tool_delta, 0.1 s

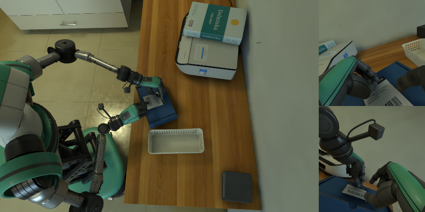R -146 969 418, 62 60 51, 63 -77 13, 13, tips 15 27 124, 15 67 125, 7 43 74, -10 41 66, -22 39 59. L -69 997 476, 36 87 -34, -93 33 -14, 0, tips 15 -41 122, 24 -50 125, 5 -47 122, -10 -41 60, -21 -40 54. Base. Camera 1078, -7 92 39, 100 8 0

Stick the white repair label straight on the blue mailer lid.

R477512501513511497499t500500500i501499500r500500500l500500500 L494503508499500499500t499500500i500501500m500496504r500500500l500500500 B500500500
